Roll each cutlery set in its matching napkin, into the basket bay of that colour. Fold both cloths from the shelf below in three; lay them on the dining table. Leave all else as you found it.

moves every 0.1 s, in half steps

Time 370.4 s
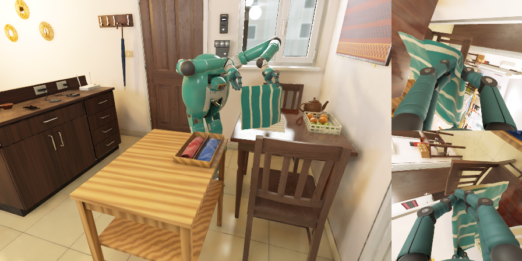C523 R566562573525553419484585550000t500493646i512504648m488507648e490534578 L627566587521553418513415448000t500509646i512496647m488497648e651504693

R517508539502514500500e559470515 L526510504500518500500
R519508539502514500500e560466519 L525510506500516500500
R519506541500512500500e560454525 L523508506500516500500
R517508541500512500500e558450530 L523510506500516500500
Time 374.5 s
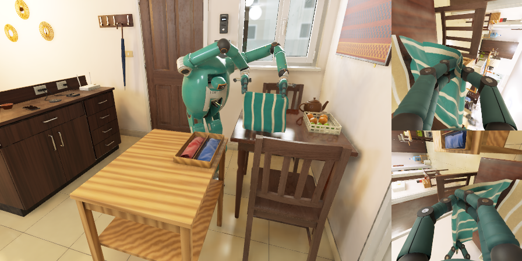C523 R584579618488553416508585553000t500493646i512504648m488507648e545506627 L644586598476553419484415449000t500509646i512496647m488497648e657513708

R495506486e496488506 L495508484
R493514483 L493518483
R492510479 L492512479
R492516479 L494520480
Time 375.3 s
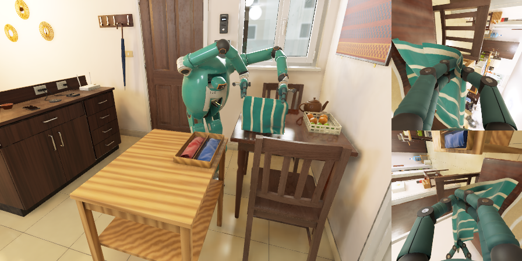C523 R581586610488553416508585552000t500493646i512504648m488507648e543507624 L641594590476553419484415449000t500509646i512496647m488497648e659521700

R495520482 L495520482
R494520480500502500500 L497520482
R495520482 L495520482
R495520482 L495520482
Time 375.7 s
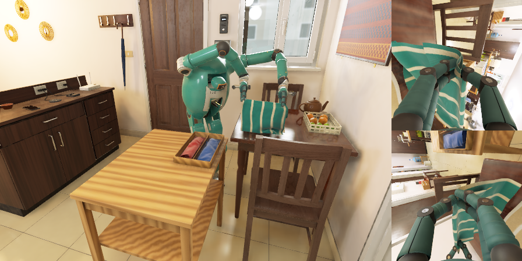C523 R580590606487553416508585552000t500493646i512504648m488507648e543510621 L640599586476553419484415449000t500509646i512496647m488497648e659525696

R495520482 L494520480
R495520482 L497520482
R495520482500502500500 L497520482
R495518484 L497518484
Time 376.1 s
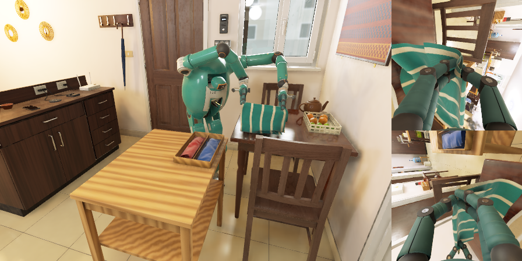C523 R579595602486553416508585552000t500493646i512504648m488507648e543512619 L639603582476553419484415449000t500509646i512496647m488497648e659530692

R497516488 L497514486
R497512492 L497510492
R498506494 L500506496
R500502498 L500504498
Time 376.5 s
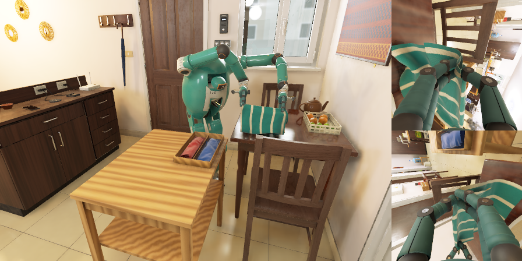C523 R579597600486553416508585552000t500493646i512504648m488507648e543514618 L638605580476553419484415449000t500509646i512496647m488497648e659533690

hold
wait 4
R500498502 L500498502
R500494502 L500494502
R500488506e501488508 L502488506
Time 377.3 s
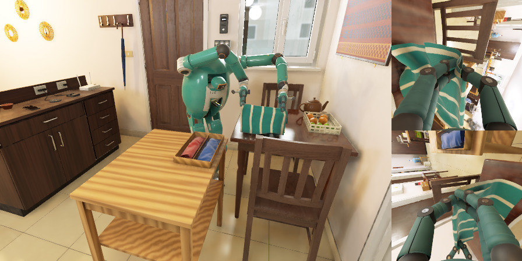C523 R579596600486553416508585552000t500493646i512504648m488507648e543514618 L638605581476553419484415449000t500509646i512496647m488497648e659532691

R501484508 L503484508
R503482512 L503480512
R503478512 L505476512
R503478514 L505476514
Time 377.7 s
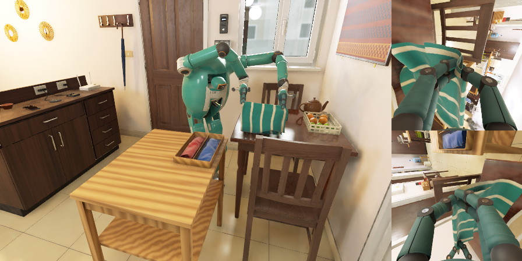C523 R579593602486553416508585552000t500493646i512504648m488507648e543511619 L639601583476553419484415449000t500509646i512496647m488497648e659528693

R503478516 L503478514
R503478516 L505480516
R505478516 L505480516
R505480516 L505478516500498502500
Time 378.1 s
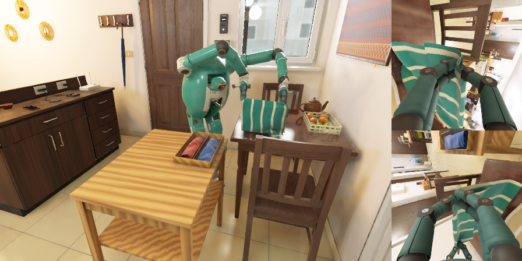C523 R580587606486553416508585552000t500493646i512504648m488507648e543508621 L640596586476553419484415449000t500509646i512496647m488497648e659523696

R503482516 L505480516
R505482518500498500500 L505480518500500500500
R506482520 L505480518
R506482520 L508482519
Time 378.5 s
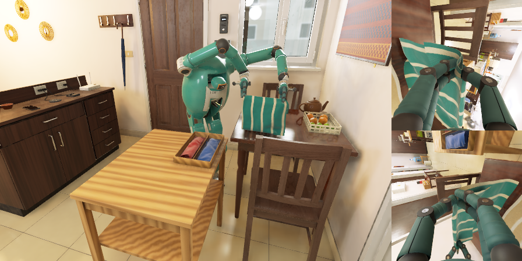C523 R581583610487553416508585552000t500493646i512504648m488507648e543506623 L641591590476553419485415449000t500509646i512496647m488497648e659519700

R506482520 L506484520
R506482520500498498500 L506484520
R506484520 L508484519
R506486520500498500500 L506484520
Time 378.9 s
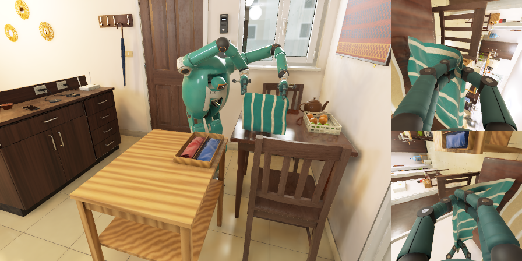C523 R583580614488553416508585552000t500493646i512504648m488507648e543504626 L643587594476553419485415449000t500509646i512496647m488497648e658515705

R508486521 L506484522
R508484521500498500500 L508486521
R508484521500496500500e501488516 L508486521
R506488522e502486520 L508486521
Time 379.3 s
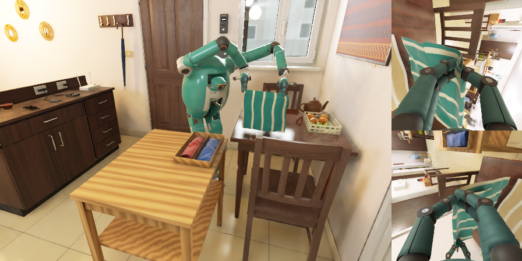C523 R584576619490553416507585552000t500493646i512504648m488507648e543502629 L644584599476553419485415449000t500509646i512496647m488497648e657512710

R506488524500498500500e503492516 L508486521
R508488523500498500500e503494514 L508488521
R508492523500498500500 L508492523
R508492523500498500500 L508494523
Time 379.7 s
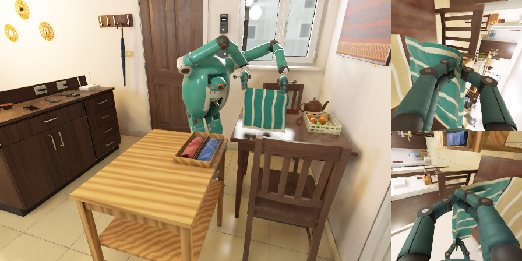C523 R586574624491553416506585553000t500493646i512504648m488507648e544501633 L646581604476553419485415449000t500509646i512496647m488497648e656509715

R508496523 L508498525
R508504521e510502521 L508504521
R505514518e510502525 L505512516
R502518504e508498519 L502518504
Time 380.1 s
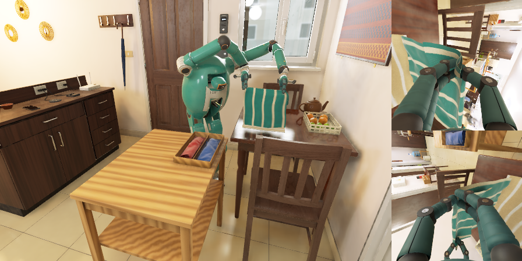C523 R587575629491553416505585553000t500493646i512504648m488507648e546501637 L647582609476553419485415449000t500509646i512496647m488497648e656510719

R497516490e501500508 L497516488e509520493
R492512479500502500500e498496494 L492514479
R492512475 L492514477
R492510477 L492508477
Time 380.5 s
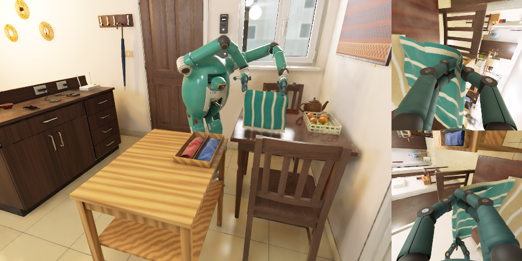C523 R586578625491553416506585553000t500493646i512504648m488507648e546501637 L646586605476553419485415449000t500509646i512496647m488497648e658514716

R492510477500502500500 L492508477
R492510479 L492510477
R492510477500502500500 L492510477
R492512477500502500500 L492510477
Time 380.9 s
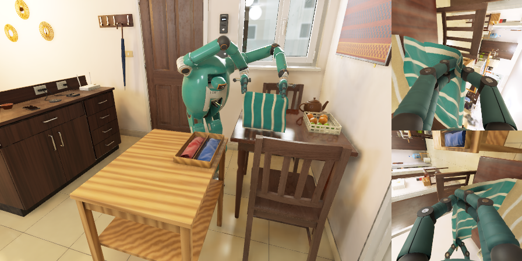C523 R585580620490553416507585552000t500493646i512504648m488507648e545502633 L644588600476553419485415449000t500509646i512496647m488497648e658516711

R492512479500502500500 L492510477
R492512479 L494512478
R492512477500502500500 L492512479
R492512477 L492514479
